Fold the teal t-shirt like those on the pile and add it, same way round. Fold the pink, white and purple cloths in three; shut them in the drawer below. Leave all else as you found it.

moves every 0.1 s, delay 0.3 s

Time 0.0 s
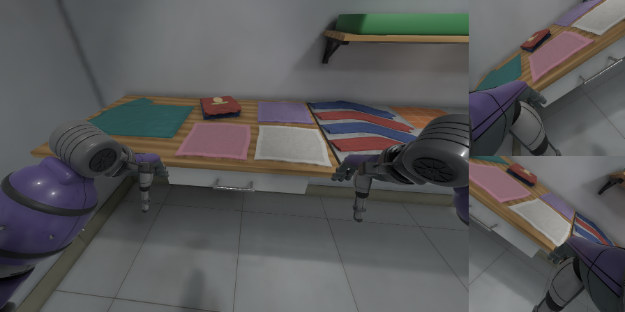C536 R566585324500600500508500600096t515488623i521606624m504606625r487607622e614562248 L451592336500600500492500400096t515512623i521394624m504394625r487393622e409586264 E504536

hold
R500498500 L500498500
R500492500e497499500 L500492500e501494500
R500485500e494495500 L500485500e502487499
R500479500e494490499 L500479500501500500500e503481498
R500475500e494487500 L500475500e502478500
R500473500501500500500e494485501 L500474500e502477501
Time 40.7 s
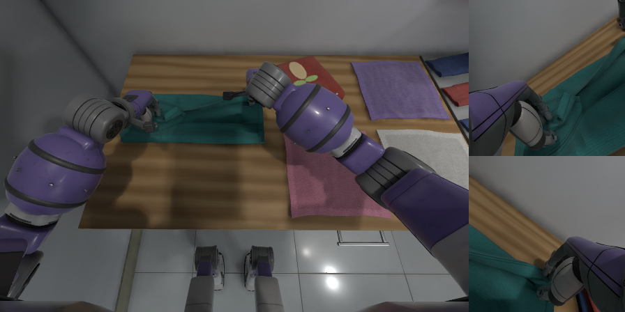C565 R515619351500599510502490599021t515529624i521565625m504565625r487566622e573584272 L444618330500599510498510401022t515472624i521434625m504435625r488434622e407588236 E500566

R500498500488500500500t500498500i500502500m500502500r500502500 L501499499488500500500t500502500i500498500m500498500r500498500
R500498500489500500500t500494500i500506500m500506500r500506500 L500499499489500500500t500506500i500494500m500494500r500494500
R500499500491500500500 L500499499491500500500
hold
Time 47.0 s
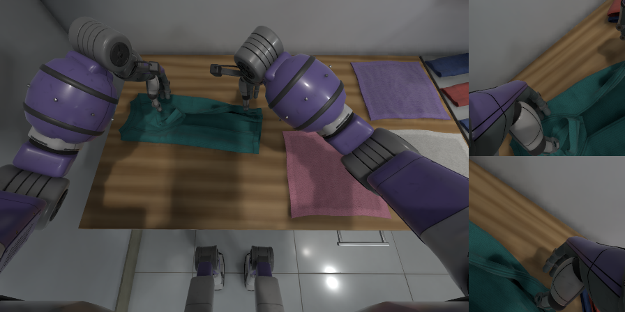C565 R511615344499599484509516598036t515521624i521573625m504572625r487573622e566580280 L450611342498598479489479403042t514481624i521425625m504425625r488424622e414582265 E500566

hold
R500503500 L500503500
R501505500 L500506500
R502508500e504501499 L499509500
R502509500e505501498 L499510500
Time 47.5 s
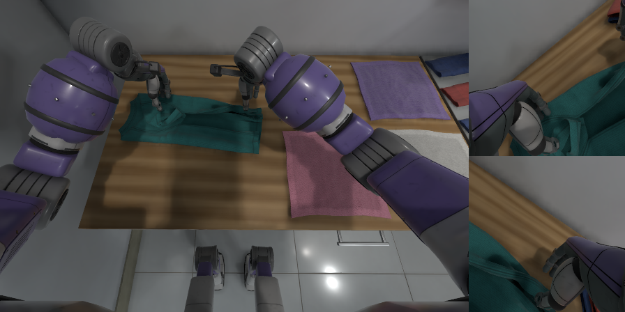C565 R511615344499599484509516598036t515521624i521573625m504572625r487573622e566580280 L450611342498598480489480403042t514481624i521425625m504425625r488424622e414582266 E500566

R502509500 L499510500
R502509500 L499509500
R502508499 L499509499
R502507499t500502500i500498500m500498500r500498500 L500507500
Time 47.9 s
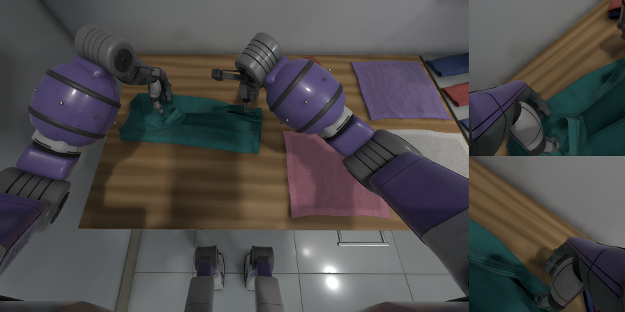C565 R511618344499599484509516598036t515521624i521573625m504572625r487573622e567581279 L450615342498598480489479403042t514481624i521425625m504425625r488424622e414583265 E500566

R501504499t501506499m500499500 L500504500
R500501498t500502500m500499500r500497500
Rt500503500i500498500m500499500r500495500
R500500498t501511498i500493499m500496500r500495500
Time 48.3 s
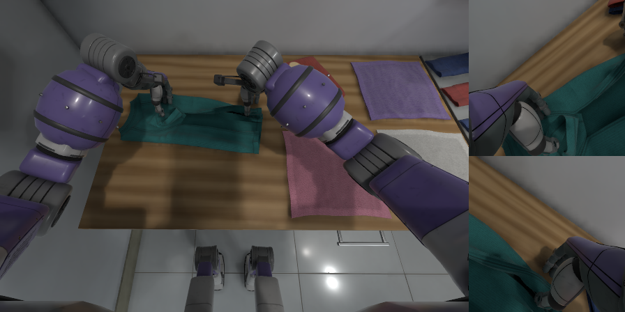C565 R512621344499599484509516598034t515522624i521572625m504571625r487572622e567582278 L450618342498598480489480403042t514481624i521425625m504425625r488424622e414584263 E500566

R500500497t500502500i500497500r500498500
R500500497t500507498i500496499r500497500
R500500497t501516495i500490497m500495498r500497500
Rt503527489i499485495m500492497
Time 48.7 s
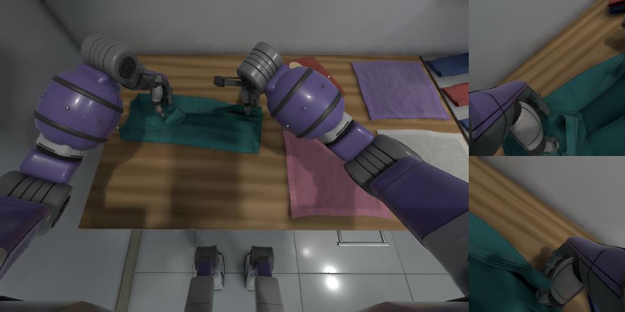C565 R512621343499599484509516598022t516530623i521567625m504569625r487567622e568582278 L449618342498598480489480403042t514481624i521425625m504425625r488424622e414584263 E500566

R499500498t502522491i499487496r500498500
R499500497t502513495m500495499r500497500
R499500497t502512495i500489497m500496500r500497500
R500500498t502513494i500487496m501496499r500496500
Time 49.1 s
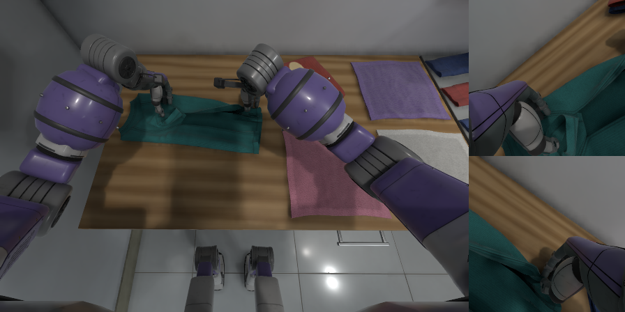C565 R512621342499599484509516598001t516545619i520559623m504562623r487564622e568582277 L449618342498598480489480403042t514481624i521425625m504425625r488424622e414584263 E500566

R500500498t502514494i500486496m501495499r500496500
R500500497i500486495
R500500497t503513494i499485494m500496499r500497500
R500500498t503512495i499485494m500495499r500497500
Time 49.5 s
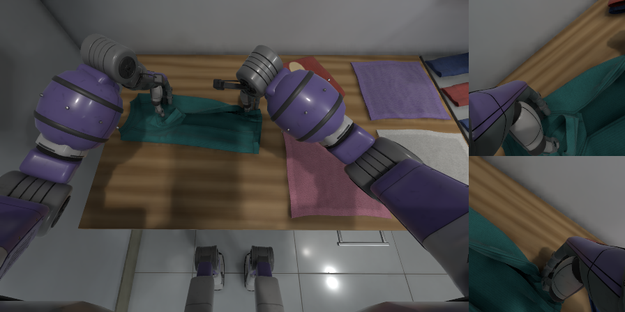C565 R512621341499599484509516598000t515547619i521559624m504558622r487560622e568583277 L449618342498598480489480403042t514481624i521425625m504425625r488424622e414584263 E500566

R500500498
R500500498t503512494i499485494r500498500
R500500497t503512494i499487495m500495498r500498500
hold
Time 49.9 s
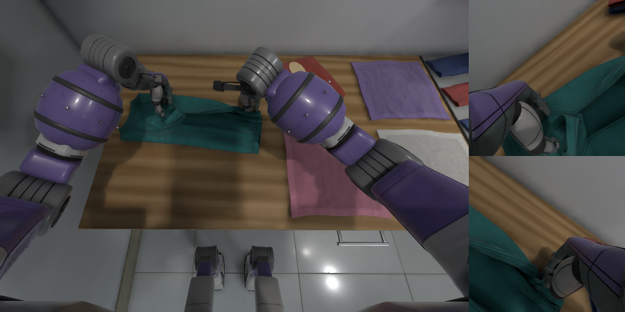C565 R512621340499599484509516598000t515552618i521556624m505556623r487556622e568583276 L449618342498598480489480403042t514481624i521425625m504425625r488424622e414584263 E500566

R500501498t501490507i500500502m500499502r500494500
Rt501490506i500499501m500499502r500494500
Rt501493505i500496500m500497501r500494499
R500500500t501498502i500493499m500495500
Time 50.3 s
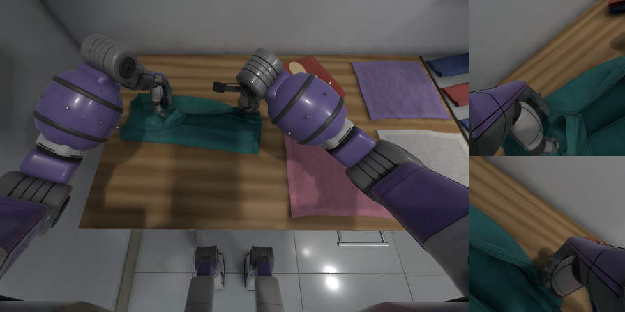C565 R512621339499599484509516598000t514552618i521555624m504555623r487554622e569583276 L449618342498598480489480403042t514481624i521425625m504425625r488424622e414584263 E500566

Rm500495500
Rt501503500i500493499m500495500
Rt501505499i499495499m500498499
Rt502516494i498489496m500495497
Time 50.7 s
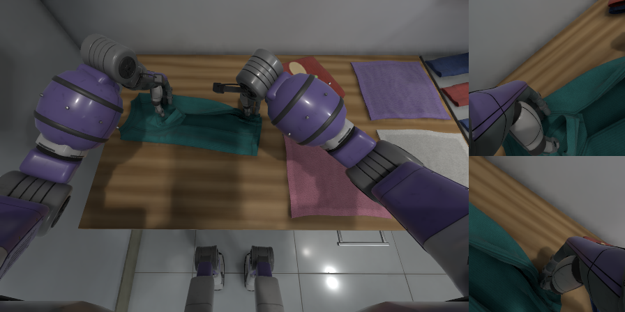C565 R512621339499599484509516598000t514544624i521554626m504552626r487547621e569584275 L449618342498598480489480403042t514481624i521425625m504425625r488424622e414584263 E500566

Rt503522491i498486494m501493496
R500498500502500500500t503514494i499490496m501496497r500503500
R500496499503501500500t502503498i500497498m500499498r500504500
R500494498504501500500t501490500i500507500m500507499r500511501
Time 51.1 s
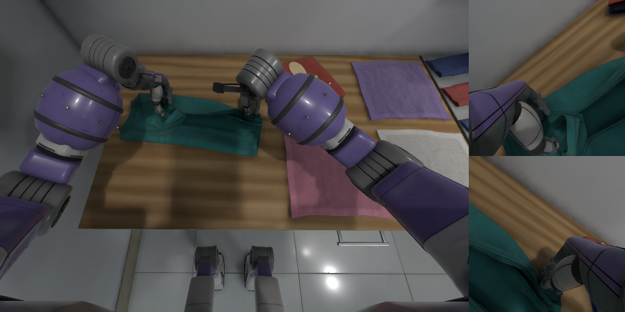C565 R512621339499599484509516598000t514545624i521552626m504551626r487547621e569583276 L449618342498598480489480403042t514481624i521425625m504425625r488424622e414584263 E500566

R500494498504501500500t501495500i500500499m500502500r500505500
R500494498505501499500t501491501i500505500m500506501r501507500
R500495497505501499500t500496501i500502500m500503501r501503500
R500497496506501499500t500492500i500507500m500507500r500507500
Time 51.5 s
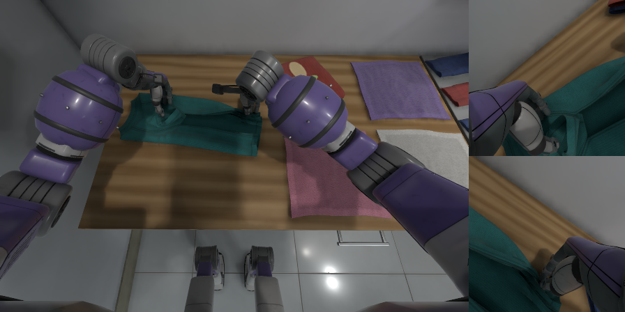C565 R512619338499599489510511599000t514542624i521555626m504554625r487554622e569584275 L449618342498598480489480403042t514481624i521425625m504425625r488424622e414584263 E500566

R501500495506501499500t500498500i500502500m500502500r500502500
R501502493506501500500t500494500i500506500m500506500r500506500
R502503491506501500500t500498500i500502500m500502500r500502500
R503504490506501499500t500493500i500506500m500506500r500506500
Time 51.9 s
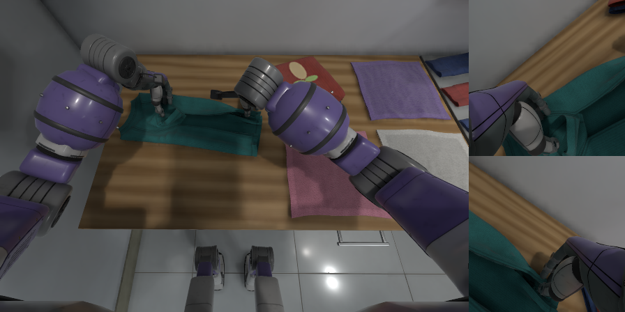C565 R512618337500600497512503599010t515534624i521560625m504560625r488560621e571585273 L449618342498598480489480403042t514481624i521425625m504425625r488424622e414584263 E500566

R503505490506501499500t500498500i500501500m500501500r500501500
R502505492505501499500t500494500i500506500m500506500r500506500
R501505495504501500500t500498500i500502500m500502500r500502500e504501495
R500506498t500496500i500504500m500504500r500504500
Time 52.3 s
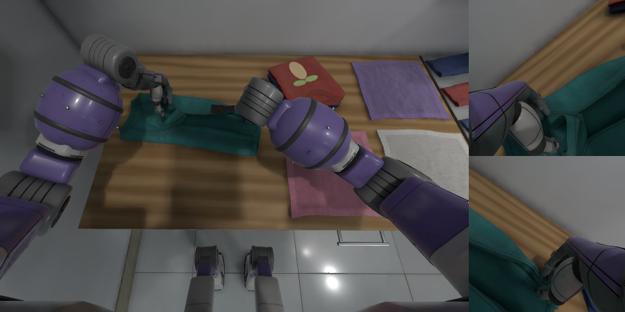C565 R513619334501600506513494599020t515529624i521565626m504565625r488565622e573587269 L449618342498598480489480403042t514481624i521425625m504425625r488424622e414584263 E500566

R500507499501500500500
R500507500r500502500
R500506500
R500505500m500501500
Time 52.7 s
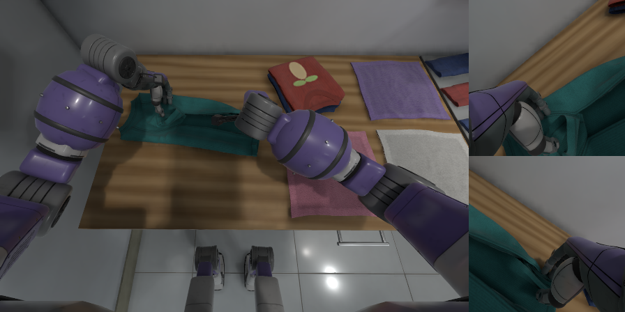C565 R513621332501599510514489598028t514526624i521569626m504568625r488569622e575588266 L449618342498598480489480403042t514481624i521425625m504425625r488424622e414584263 E500566

hold
R500503500t501499500i499501500m500502500
hold
Rt501497500i499503500m500504501r500502500
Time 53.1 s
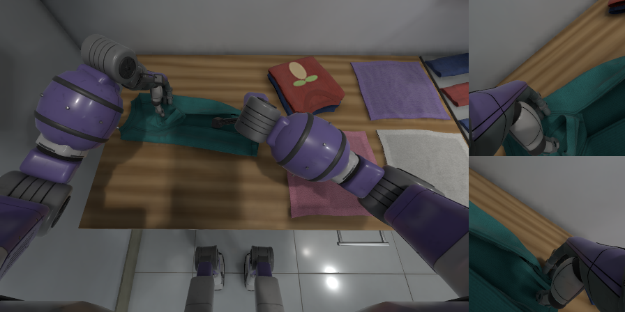C565 R513623332501599511514489598030t514524624i521569625m504569625r488570622e575588266 L449618342498598480489480403042t514481624i521425625m504425625r488424622e414584263 E500566

R500502501498500500500t501496500i500504500m500504501 L499500497
R500502503497500500500t501495500i500504500m500505501r500503500 L499500493
R501502504497500500500t501494500i500505500m500506501r500503500 L498501491
R501502503t501494500i501505500m500506500r500503500 L498501490
R501502503498500500500t501493500i501506500m500507500r500504500 L498501489
R501502504498500500500t500494500i501506500m500507500 L498500487
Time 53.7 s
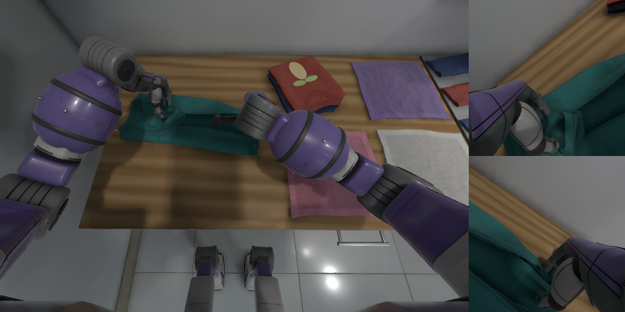C565 R513623333501600509514491599037t515521624i520573625m504573625r488573622e574588266 L449618340498598480489480403042t514481624i521425625m504425625r488424622e414584262 E500566

R501502504498500500500t500494500i500506500m500507501r500504500 L498500487
R500502503498500500500t500494500i500507500m500507501r500504500 L498500487
R500502503t500494500i500506500m500506500r500504500 L498501487
R501502504498500500500t500494500i500506500m500507500r500505500 L497501486
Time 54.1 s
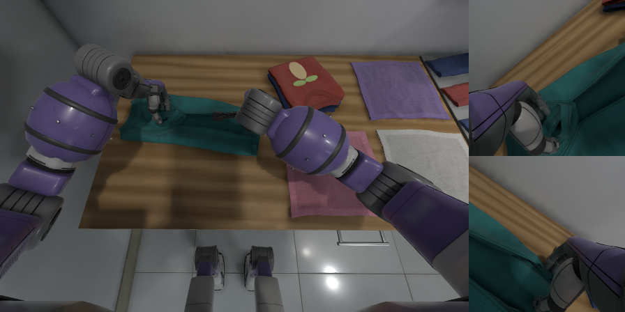C565 R514623334501600507514493599051t516514624i521579625m504580625r488577622e574588267 L448618335498598480489480403042t514481624i521425625m504425625r488424622e411585258 E500566

R501502504 L497501486
R501502503498500501500t500495500i500505500m500506500r500504500 L498500487
R501502503 L498500487
R501502503t500495500i499505500m500504500r500504500 L498500487
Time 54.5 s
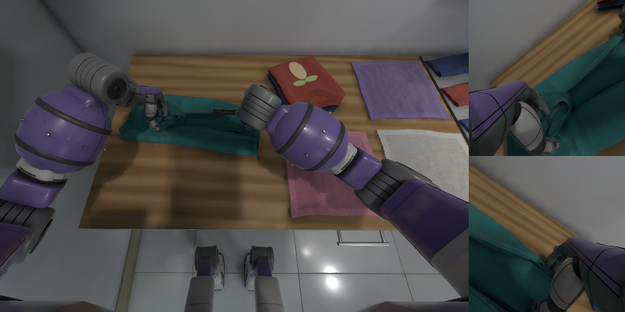C565 R514623336501600505514495599064t515507624i521586625m504587625r487583622e573587268 L447619329498598480489480403042t514481624i521425625m504425625r488424622e409585253 E500566

R501501503499500500500i499502500 L497501487
R500501503t499495500r500505500 L497501488
R500501503499500500500i500499500m500499500r500503500 L498500488
R500501503t499496499i501501500m500500501r500504500 L498500489
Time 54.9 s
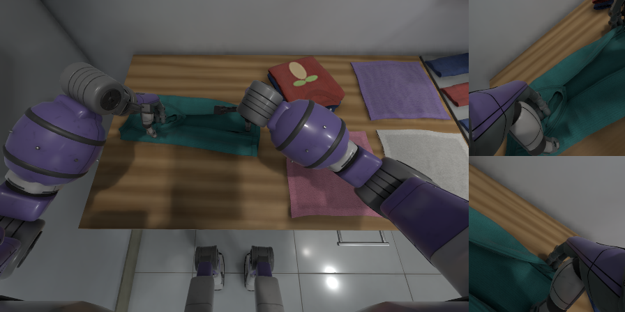C565 R514623337500600504514496599074t516503624i521592625m504592625r487587622e573587269 L446619324498598480489480403042t514481624i521425625m504425625r488424622e406585249 E500566

R501501503t500497500 L498500489
R501501503500500500500t500496500i500503500m500503500r500504500 L498500490
R501501504m500504500r500503500 L498500490
R500500504499500500500t500498500i500503500m500504500r500503500 L498500491
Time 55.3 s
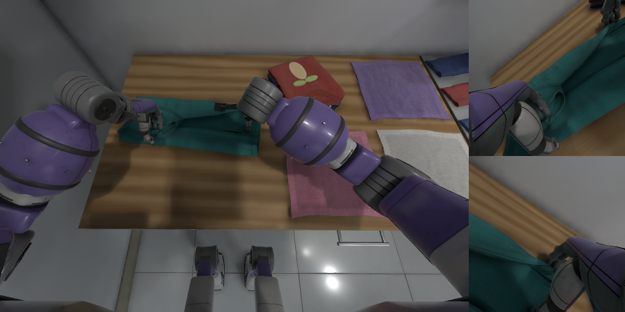C565 R514624338500600502514498599079t515498624i521592625m504592625r487592622e573587270 L445619319498598480489480403042t514481624i521425625m504425625r488424622e404584244 E500566

R500500503t499498500i500503500m500503500r500503500 L498500492
R500500503t500498500i500504500m500503500r500504500 L498498493
R501501503t500498500i500503500m500503500r500504500 L498494493
R501500503t500498500i500503500m500503500r500503500 L499490494
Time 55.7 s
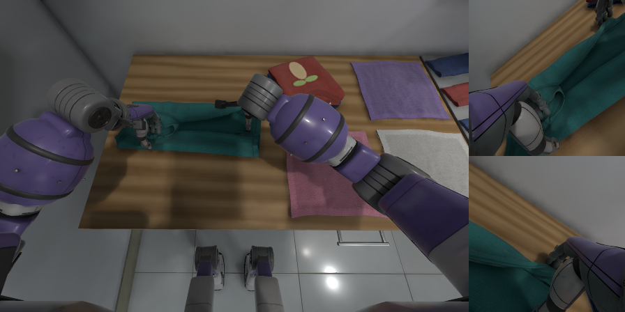C565 R514624339500600501515499599087t515494624i521595625m504596626r487596622e572586270 L444619315498598480489480403042t514481624i521425625m504425625r488424622e402583240 E500566

R501500503t500498500i500503501m500503500r500503500 L499488495
R500500503m500503500r500503500 L499487496
R500501503t500497499i500503500m500504500r500504500 L499487496
R501500503 L499487497
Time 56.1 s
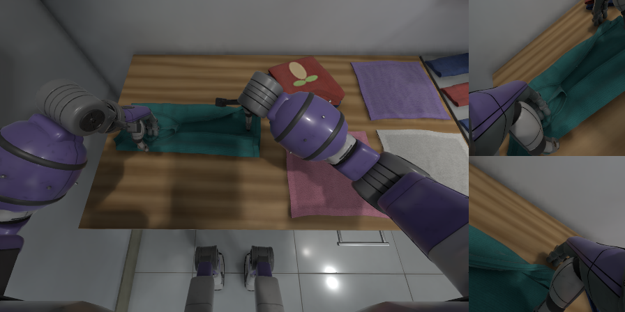C565 R514624340500600501514499599094t515491624i521600625m504600626r487600622e572586271 L444616312498598480489480403042t514481624i521425625m504425625r488424622e400582239 E500566

R501500503t500496498i500503499m500504500r500504500 L499489497
R501500503t500498499 L499490498
R500500502t500500501
L500498499
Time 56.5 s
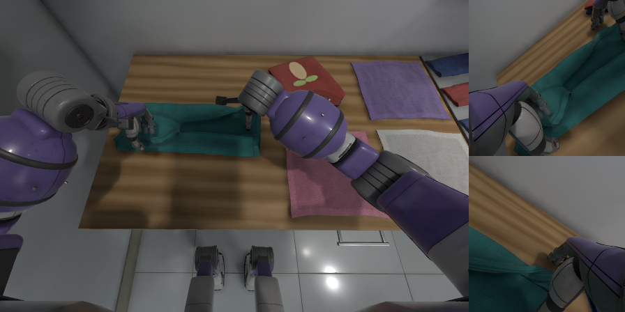C565 R515624342500600501514499599096t515487623i521603625m504604626r487604622e572586271 L443610311498598480489480403042t514481624i521425625m504425625r488424622e398581239 E500566

Rt500502501
hold
hold
R500498500t500502501i500499500m500498500r500498500
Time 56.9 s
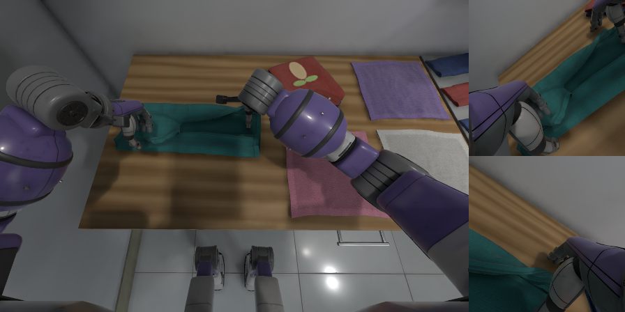C565 R515624342500600501515499599096t515487622i521605625m504606626r487607622e571586272 L443608310498598480489480403042t514481624i521425625m504425625r488424622e398580240 E500566

R500495500499500500500t500503501i500498501m500497500r500497500
R500493501t500504502i500498501m500499500r500493500
R500492501498499500500t500512503i500495501m500497500r500494500
R500492500498499500500t500502501i500499500m500497500r500499500
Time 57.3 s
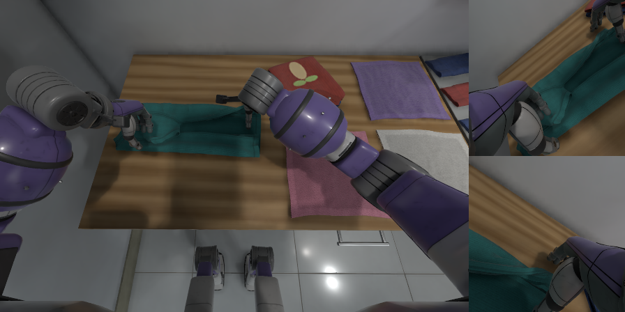C565 R515623342500600501514499599096t515488623i521602625m504605626r487606622e571585272 L443608310498598480489480403042t514481624i521425625m504425625r488424622e398580239 E500566

R500491500498499500500t500508502i500499500r500498500
R500491501498499500500t500498499i500506498r500499500e502495507
R500491502498499500500t500500499i500504498m500496500r500497500e501494507
R500492502498499500500i500504498e500495506
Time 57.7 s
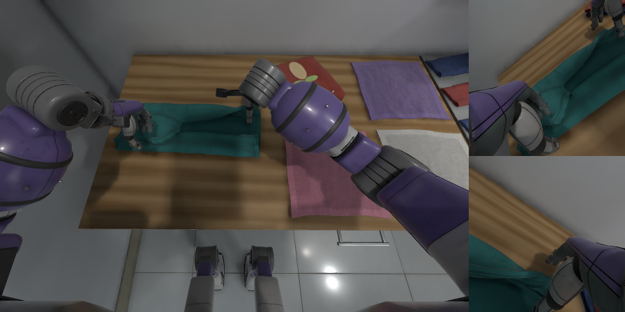C565 R515620342500600499514501599088t515496625i521596627m504602626r487601622e571584273 L443608310498598480489480403042t514481624i521425625m504425625r488424622e398580239 E500566

R500493501498499501500t500502499i500501498m500496499r500496500
R500494501497500501500t500501500i500500499m501500500r500498500
R500494502497500500500t500510501i500501500m500497500r500498500
R499495502498499500500t500503500i500502499
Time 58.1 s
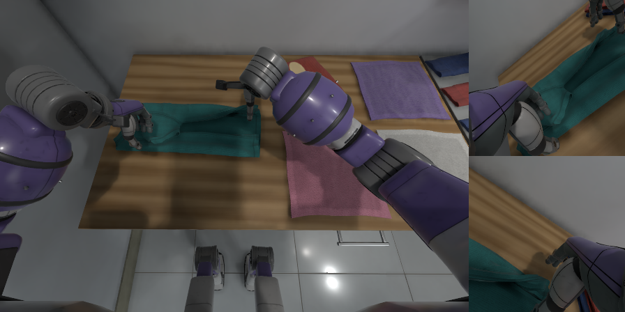C565 R515616343500600496512504599085t515496624i521596627m504598625r487598622e572582276 L443608310498598480489480403042t514481624i521425625m504425625r488424622e398580240 E500566

R499496502498499500500t500503500i500496499m500495500r500496500
R500496502498499500500t500502499m500495500r500496500
R499496503497499500500t500503500i500496498m500493500r500494500
R499496503497499501500t500504500i500493499
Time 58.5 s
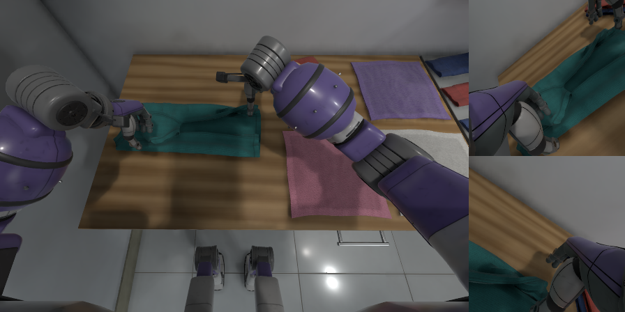C565 R515614343499600492511508599078t515503625i521597627m504595625r487595622e571581277 L443608310498598480489480403042t514481624i521425625m504425625r488424622e398580239 E500566

R499497503498499501500t500505500i500489500m500495500r500494500
R499498503498499500500i500495500m500495500
R499498503498499500500t500506500i501495500m500495500r500494500
R499498503498499500500i501495500m500495500r500495500
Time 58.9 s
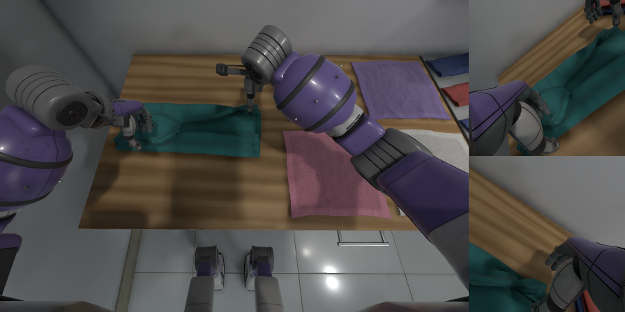C565 R514612344499599488510512599067t515506625i520588625m504588625r487589622e570580279 L443608310498598480489480403042t514481624i521425625m504425625r488424622e398580239 E500566

R499498503498499500500t500506500i500495500m500495500r500493500
R499499503i500495500m500495500
R499499503498500500500t500506500i500495500m500493500r500495500
R499500502t500509500i500495500r500495500
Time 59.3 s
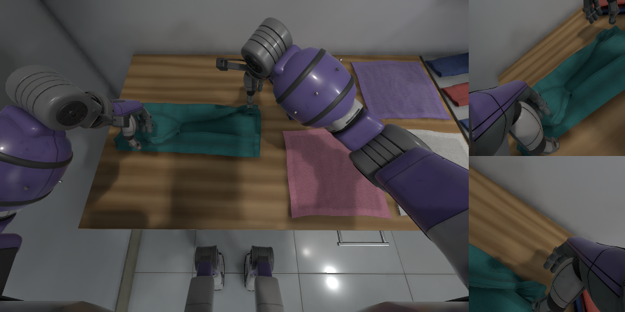C565 R514611345499599485508515599053t515512625i521580625m504581625r487582622e569579281 L443608310498598480489480403042t514481624i521425625m504425625r488424622e398580240 E500566

R499499502t500504500i500495500m500495500r500494500
Rt500504500i500496500m500496500
R500500501t500505499i500496499m500498499
Rt501514497i500492498m500496499
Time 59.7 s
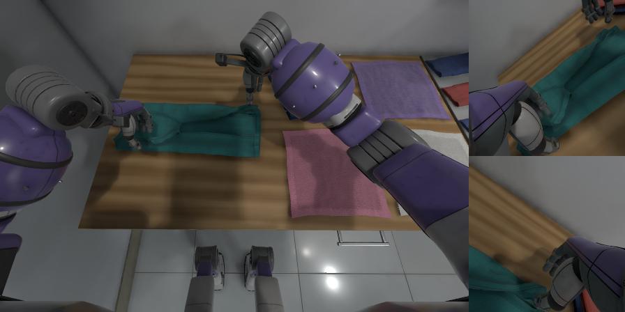C565 R513611346499599483508517598038t515520625i521574625m504574625r487575622e568578282 L443608310498598480489480403042t514481624i521425625m504425625r488424622e398580239 E500566

Rt500501500i500499500m500499500
R500500500499499500500t500504499i500497500m500498500r500499500
R501502500497499500500t499494501i500503501m500500501
R502503501494500501500t499497501m500501501r500498500
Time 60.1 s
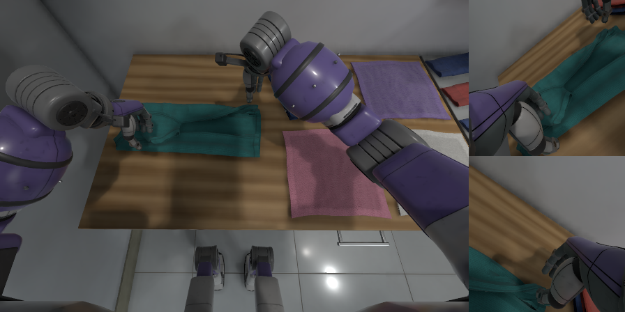C565 R513611347499599483508517598024t516529623i521567624m504570625r487571622e568577282 L443608310498598480489480403042t514481624i521425625m504425625r488424622e398580240 E500566

R502505502492500501500m500500501
R503506502491500501500
R502508502490499500500t500504499i500497499m500498499r500499500
R502508502489499500500t500501500i500498500r500499500
